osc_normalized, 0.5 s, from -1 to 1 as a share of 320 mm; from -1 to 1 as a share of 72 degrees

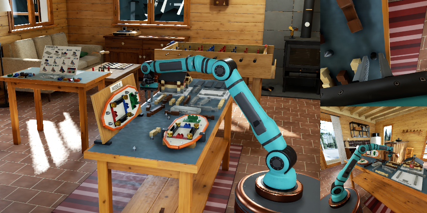R 742 -621 27, 0 0 -100, 95 -32 0, 24. Base. Camera 965 1904 735, -11 -95 -28, -99 12 0

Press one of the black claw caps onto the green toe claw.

[-0.001, 0.002, -0.020, 0.000, 0.000, 0.000, 0.57, 0.000, 0.000, 0.000]
